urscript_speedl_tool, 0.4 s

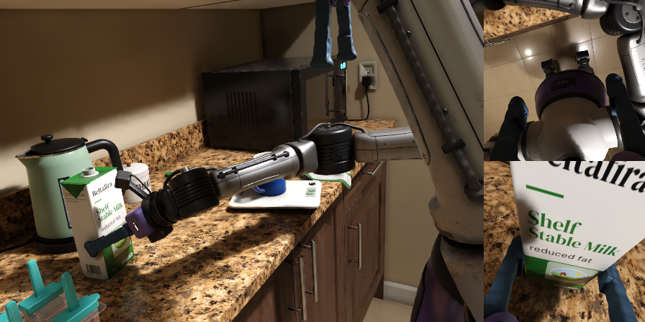R -278 337 673, -84 45 30, 34 1 94, 89. L 135 45 612, 0 100 0, 52 0 86, 100. Camera 409, -3 30 95, 100 9 0

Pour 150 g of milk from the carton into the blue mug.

speedl(in_tool([-0.009, -0.007, -0.042, -0.07, 0.00, 0.04]), a=5) # right
rq_move(41) # right
speedl(in_tool([0.000, 0.000, 0.000, 0.00, 0.00, 0.00]), a=5) # left
rq_move(0) # left
